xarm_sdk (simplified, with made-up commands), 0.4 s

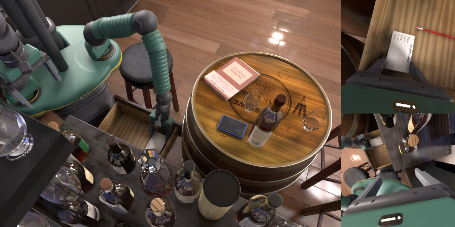R 359 -118 547, 0 0 -100, 31 -95 0, 110. L 505 178 24, 13 -29 -95, -92 -40 0, 76. Base. Camera 979 -85 1172, -41 30 -86, 64 77 -4
right.set_servo_cartesian([359.4, -118.2, 547.0, -179.9, 0.1, 17.9])
right.set_gripper_position(850)
left.set_servo_cartesian([505.4, 178.0, 23.9, 180.0, -18.6, -66.5])
left.set_gripper_position(584)
base.move(0.0, 0.0, 0.0)

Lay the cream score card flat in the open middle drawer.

right.set_servo_cartesian([359.2, -118.4, 547.0, -179.9, 0.1, 17.9])
left.set_servo_cartesian([504.3, 178.2, 16.7, 180.1, -18.1, -66.5])
left.set_gripper_position(661)
